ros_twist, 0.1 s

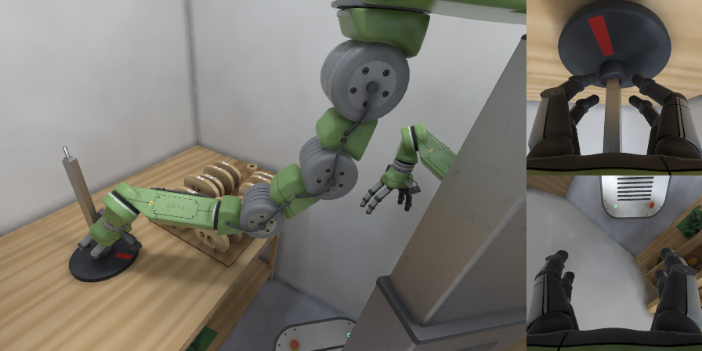R 261 -140 131, 0 0 -100, 0 100 0, 126, tips 18 -74 147, 18 74 147, -18 74 147, -18 -74 147. L 261 754 65, 33 49 -81, -82 57 0, 49, tips 18 32 147, 18 -33 146, -18 -31 146, -18 32 146. Base. Camera -305 439 637, 82 -20 -53, -19 -98 8

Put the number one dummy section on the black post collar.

right_twist: {linear: {x: 0.000, y: 0.000, z: 0.000}, angular: {x: 0.00, y: 0.00, z: 0.00}}
right_gripper: {position: 0.126}
right_thumb: {thumb_x: 0.000, thumb_y: 0.000, thumb_z: 0.000}
right_index: {index_x: 0.000, index_y: 0.000, index_z: 0.000}
right_middle: {middle_x: 0.000, middle_y: 0.000, middle_z: 0.000}
right_ring: {ring_x: 0.000, ring_y: 0.000, ring_z: 0.000}
left_twist: {linear: {x: -0.097, y: -0.143, z: 0.074}, angular: {x: 0.00, y: 0.01, z: -0.08}}
left_gripper: {position: 0.048}
left_thumb: {thumb_x: 0.000, thumb_y: 0.000, thumb_z: 0.000}
left_index: {index_x: 0.000, index_y: 0.000, index_z: 0.000}
left_middle: {middle_x: 0.000, middle_y: 0.000, middle_z: 0.000}
left_ring: {ring_x: 0.000, ring_y: 0.000, ring_z: 0.000}
cmd_vel: {linear: {x: 0.000, y: 0.000}, angular: {z: 0.00}}
